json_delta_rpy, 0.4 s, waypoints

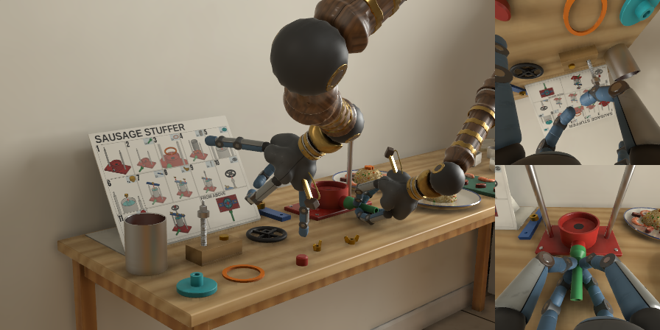R 590 -97 35, 90 3 -44, -29 -72 -64, 11, tips 0 -14 175, 15 3 175, -1 16 177, -17 1 176. L 536 343 168, 76 17 -63, -45 83 -33, 19, tips 0 20 162, 146 0 158, 0 -19 162, -146 0 158. Base. Camera -591 1338 591, 73 -64 -24, -66 -76 0

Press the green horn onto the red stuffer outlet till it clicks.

{"right": {"position": {"x": 13.7, "y": -0.8, "z": -1.1}, "rotation": {"roll": 0.0, "pitch": 0.6, "yaw": 0.3}, "grip": 0.00, "thumb": {"thumb_x": 0.0, "thumb_y": 27.0, "thumb_z": -19.9}, "index": {"index_x": -41.7, "index_y": -2.4, "index_z": -35.1}, "middle": {"middle_x": 1.4, "middle_y": -43.7, "middle_z": -37.2}, "ring": {"ring_x": 42.4, "ring_y": -0.9, "ring_z": -36.3}}, "left": {"position": {"x": 0.9, "y": 0.0, "z": -0.6}, "rotation": {"roll": 0.0, "pitch": 0.1, "yaw": 0.0}, "thumb": {"thumb_x": 0.0, "thumb_y": -0.4, "thumb_z": -0.2}, "index": {"index_x": -0.2, "index_y": 0.0, "index_z": 0.0}, "middle": {"middle_x": 0.0, "middle_y": -0.3, "middle_z": 0.2}, "ring": {"ring_x": 0.1, "ring_y": 0.0, "ring_z": 0.1}}}
